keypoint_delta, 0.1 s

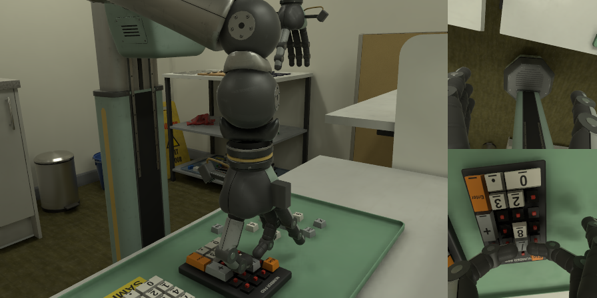R 35 296 463, 3 100 3, 65 -4 76, 9, tips 0 -14 129, 23 82 143, 0 13 131, -23 91 139. L 177 51 1041, 0 100 0, -53 0 -85, 126, tips 0 76 145, 23 -74 147, 0 -74 147, -23 -74 147. Base. Camera 327, 0 27 96, 100 2 0

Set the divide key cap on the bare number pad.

R499499499498501498504500505t500499500i500500500m500501500r500501500 L500500500500500500500500500 B500500500
